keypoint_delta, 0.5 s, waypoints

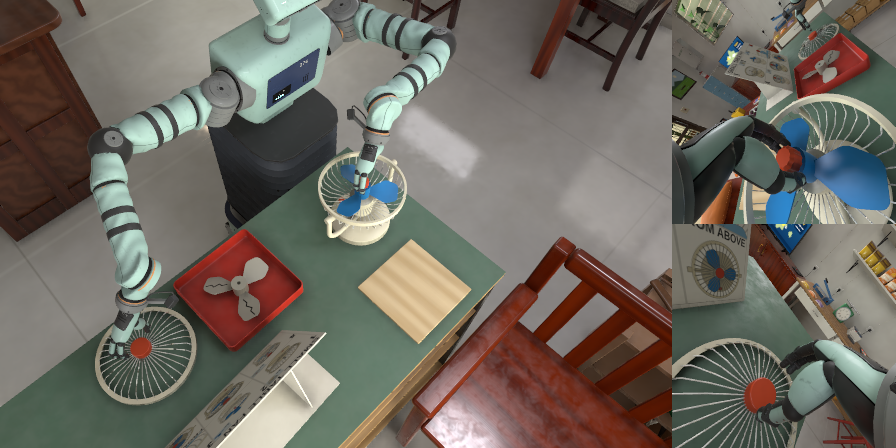R -443 1131 388, 0 100 0, -55 0 -83, 58, tips 12 4 105, 18 74 106, 3 75 106. L 75 1052 783, 1 100 1, 30 -1 95, 36, tips 13 -15 105, 18 -65 106, 3 -64 105. Base. Camera 1230, 1 85 53, 100 -1 0

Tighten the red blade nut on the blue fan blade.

R500501499502499505497499497t500500500i500500500m500500500 L500499498438501487559499509t500500500i500501500m500501500 B500500500
